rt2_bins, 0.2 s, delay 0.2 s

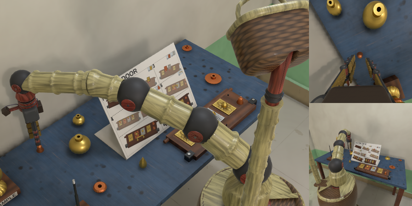R 824 186 79, -1 0 -100, -82 57 1, 36. Base. Camera -198 1003 1422, 38 -62 -69, -85 -52 1

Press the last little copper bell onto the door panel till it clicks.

0 128 125 116 128 128 128 185 128 128 128
